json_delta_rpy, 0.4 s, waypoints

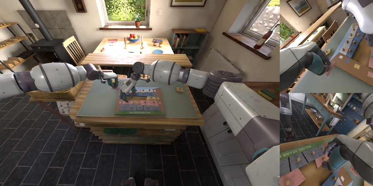R 597 88 79, -2 2 -100, -54 84 2, 28, tips 21 34 153, 34 83 154, 9 82 154. L 727 222 88, 5 -4 -100, -82 57 -7, 0, tips 21 -47 153, 33 -65 155, 9 -69 154. Base. Head 0 49. Camera 136 1 662, 66 0 -75, 0 -100 0

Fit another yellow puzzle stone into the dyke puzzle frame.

{"right": {"position": {"x": 46.4, "y": -146.8, "z": 4.8}, "rotation": {"roll": 0.7, "pitch": -0.1, "yaw": -14.5}, "grip": 0.22, "thumb": {"thumb_x": 0.0, "thumb_y": 0.8, "thumb_z": 0.1}, "index": {"index_x": -0.4, "index_y": -1.0, "index_z": 1.1}, "middle": {"middle_x": 0.0, "middle_y": -0.6, "middle_z": 0.4}}, "left": {"position": {"x": -48.7, "y": -68.0, "z": 0.0}, "rotation": {"roll": -0.1, "pitch": 0.1, "yaw": -0.1}, "thumb": {"thumb_x": 0.4, "thumb_y": -5.7, "thumb_z": -2.2}, "index": {"index_x": -0.7, "index_y": 2.3, "index_z": -1.3}, "middle": {"middle_x": 0.1, "middle_y": 3.3, "middle_z": -1.2}}, "head": {"pan": 0.0, "tilt": -0.1}}
